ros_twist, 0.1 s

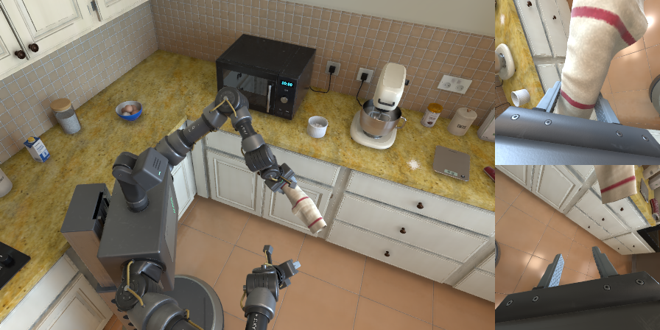R 538 -144 338, 54 48 -69, 77 6 64, 55. L 590 192 387, 49 24 -84, -75 -37 -54, 58. Base. Camera 318 -640 1398, 8 69 -72, 99 -10 2

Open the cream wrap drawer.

right_twist: {linear: {x: 0.012, y: 0.097, z: -0.103}, angular: {x: 0.47, y: 0.27, z: -0.24}}
right_gripper: {position: 0.055}
left_twist: {linear: {x: -0.025, y: 0.037, z: -0.005}, angular: {x: -0.02, y: 0.00, z: 0.66}}
left_gripper: {position: 0.048}
cmd_vel: {linear: {x: 0.000, y: 0.000}, angular: {z: 0.00}}
